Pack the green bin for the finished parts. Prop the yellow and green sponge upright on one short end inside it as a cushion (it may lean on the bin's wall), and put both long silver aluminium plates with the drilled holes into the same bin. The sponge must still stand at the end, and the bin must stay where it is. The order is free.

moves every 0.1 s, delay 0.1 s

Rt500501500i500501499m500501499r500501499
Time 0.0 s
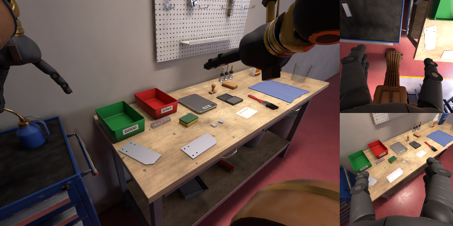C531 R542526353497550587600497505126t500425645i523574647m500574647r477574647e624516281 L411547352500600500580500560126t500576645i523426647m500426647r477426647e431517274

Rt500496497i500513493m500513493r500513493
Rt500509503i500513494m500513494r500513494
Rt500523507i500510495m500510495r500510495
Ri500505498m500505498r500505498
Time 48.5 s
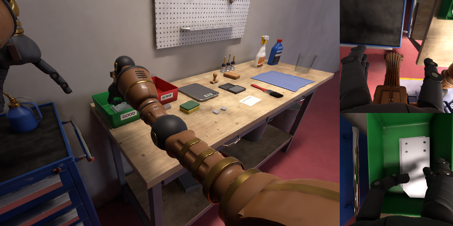C531 R435595430463588530575509566035t500517623i523587641m500569648r477587641e500569342 L411546352500600500580500559126t500576645i523426647m500426647r477426647e431517274

R502464500t500438520
R511462507508494496500t500450511m500492498
R522470516516488492500t500473502i500492499r500492499
R532481521520485489500t500487498
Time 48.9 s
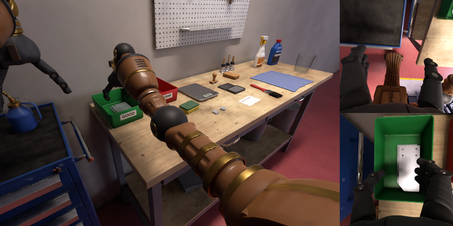C531 R438582432464586535570501571073t500459647i523552647m500549647r477552648e500563344 L411546352500600500580500560126t500576645i523426647m500426647r477426647e431517274

R537488522522483487500
R540493520521482485500
R542494519519482483500i500499500
R545495518515481481500t500499500 L501499500
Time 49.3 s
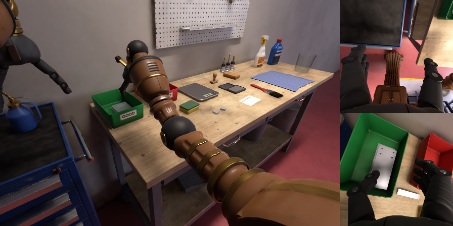C531 R455577442469580552547465581079t500451645i523549647m500548647r477548647e506572345 L411546352500600500580500560126t500576645i523426647m500426647r477426647e431517274

R547497516511480479500
R549499513507480477500
R550502509504480476500
R551505504501481475500
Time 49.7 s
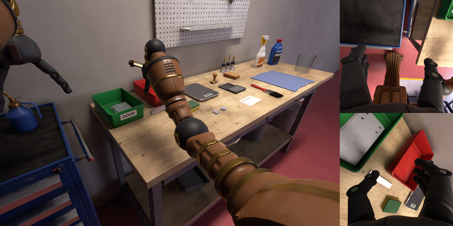C531 R476576448479580556506443582080t500450645i523548647m500548647r477548647e516576348 L411546353500600500580500560126t500576645i523426647m500426647r477426647e431518275

R551508500498482475500
R550510498495482474500
R549512496492483474500
R547514494489485475500
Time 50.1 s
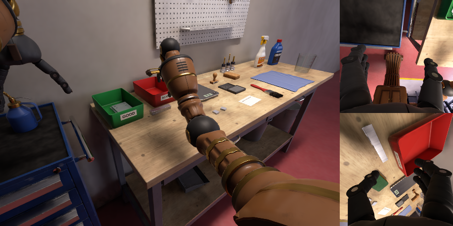C531 R498580449495587549462453580080t500450645i523548647m500548647r477548647e524575351 L411546353500600500580500560126t500576645i523426647m500426647r477426647e431518275

R543515493488487477500
R537517493487488479500
R530520493487491481500
R519523495491494488500
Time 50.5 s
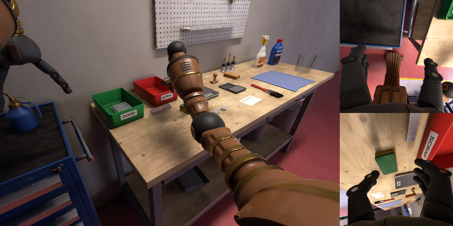C531 R516588446517593534436484575080t500450645i523548647m500548647r477548647e528573352 L411546352500600500580500560126t500576645i523426647m500426647r477426647e431518275

R508525498496497494500 L500500500e501497499
R504517500 Le501496499
R502506500
R501499499
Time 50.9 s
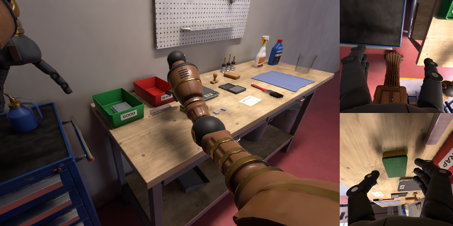C531 R521597445524593529432495573080t500450645i523548647m500548647r477548647e528576352 L411547352500600500580500559126t500576645i523426647m500426647r477426647e431517274

hold
hold
R499500500
hold
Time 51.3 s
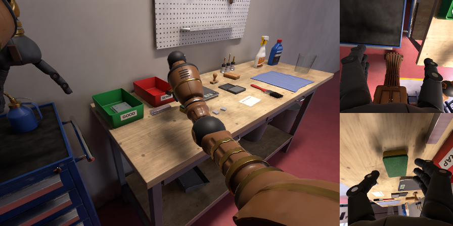C531 R520596445524593529432494573080t500450645i523548647m500548647r477548647e529576352 L411547352500600500580500559126t500576645i523426647m500426647r477426647e431517274

R501504501 L500499499
R503511503
R505517505 L500500500
R505519505
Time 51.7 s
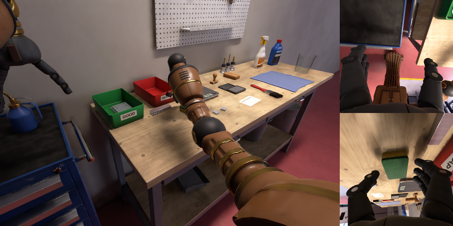C531 R521600446524593529432495573080t500450645i523548647m500548647r477548647e529577352 L411547352500600500580500560126t500576645i523426647m500426647r477426647e432516274

R504517503500500500500
R503514501
R502508501
R501503500
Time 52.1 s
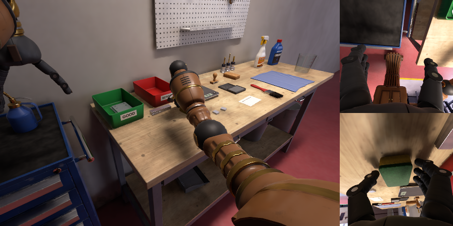C531 R523607447524593529432495573080t500450645i523548647m500548647r477548647e530579352 L411547352500600500580500560126t500576645i523426647m500426647r477426647e431517274

hold
hold
R500499500
Rt500520500i500487500m500486500r500486500
hold
